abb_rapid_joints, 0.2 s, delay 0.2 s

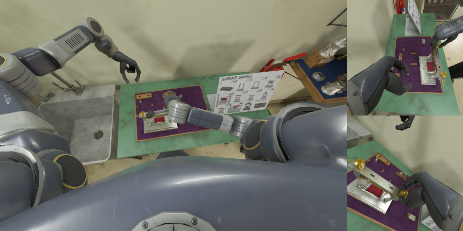R joints 40 30 -102 118 -5 -93 65, 367 -28 252, 1 0 -100, 100 5 1, 17, tips 15 30 124, 24 61 125, 6 62 125, -10 43 56, -22 42 51. L joints 27 87 -102 49 126 -81 -40, 530 146 332, -51 10 -86, -34 89 30, 32, tips 15 -23 124, 23 -70 126, 7 -70 125, -10 -40 66, -22 -39 60. Torso joints 808. Base. Head -9 67. Camera 92 -8 824, 38 -6 -92, -15 -99 0
T_ROB_R: MoveAbsJ [40.2,29.6,-102.4,117.5,-4.7,-93.1,64.7], vmax, fine, tool0;
T_ROB_R: g_MoveTo 16.6;
T_ROB_R: Set_thumb [15.5,29.9,124.4];
T_ROB_R: Set_index [24.1,60.7,125.3];
T_ROB_R: Set_middle [5.9,62.2,125.5];
T_ROB_R: Set_ring [-10.0,43.3,55.6];
T_ROB_R: Set_little [-21.8,41.7,50.6];
T_ROB_L: MoveAbsJ [26.6,87.3,-102.2,49.1,126.3,-81.1,-39.9], vmax, fine, tool0;
T_ROB_L: g_MoveTo 32.1;
T_ROB_L: Set_thumb [14.9,-23.0,124.3];
T_ROB_L: Set_index [23.5,-70.1,125.8];
T_ROB_L: Set_middle [6.6,-70.0,125.4];
T_ROB_L: Set_ring [-9.8,-40.5,65.7];
T_ROB_L: Set_little [-21.7,-39.0,59.5];
Set_torso [808.2];
Set_base [0.0,0.0,0.0];
Set_head [-8.8,67.3];

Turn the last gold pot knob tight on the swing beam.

T_ROB_R: MoveAbsJ [38.0,28.4,-100.9,117.1,-6.9,-95.9,66.5], vmax, fine, tool0;
T_ROB_R: g_MoveTo 2.0;
T_ROB_R: Set_thumb [15.4,37.7,122.4];
T_ROB_R: Set_index [23.0,57.5,123.8];
T_ROB_R: Set_middle [6.0,56.2,122.5];
T_ROB_R: Set_ring [-10.1,43.6,55.5];
T_ROB_R: Set_little [-21.5,41.7,50.6];
T_ROB_L: MoveAbsJ [26.7,87.3,-102.2,49.2,126.3,-81.1,-39.8], vmax, fine, tool0;
T_ROB_L: Set_thumb [14.7,-22.4,124.4];
T_ROB_L: Set_index [23.4,-69.9,125.7];
T_ROB_L: Set_middle [6.6,-69.9,125.4];
T_ROB_L: Set_ring [-9.8,-40.6,65.5];
T_ROB_L: Set_little [-21.5,-39.0,59.5];
Set_base [0.1,0.0,0.0];
Set_head [-8.8,67.2];
